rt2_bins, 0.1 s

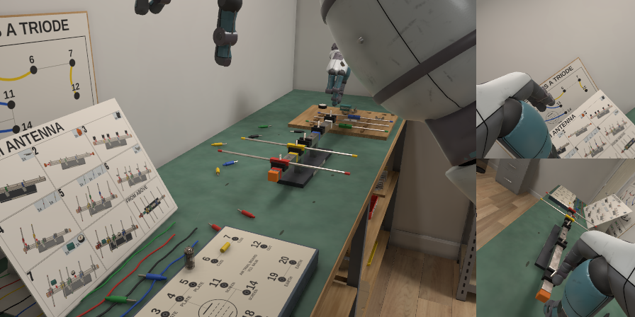R 644 -393 147, 0 8 -100, 1 100 8, 15, tips 21 33 153, 23 83 155, 9 54 93. L 625 547 452, 42 -7 -91, -89 16 -42, 119, tips 21 14 152, 30 -130 154, 6 -130 154. Base. Camera 286 1056 498, 42 -83 -37, -89 -45 0

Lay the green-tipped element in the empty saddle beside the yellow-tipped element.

0 128 113 117 127 128 128 224 128 128 128 128 128 128 128 128 128 128 128 128 128 128 128 0 128 128 128 128 128 128 128 128 128 128 128 128
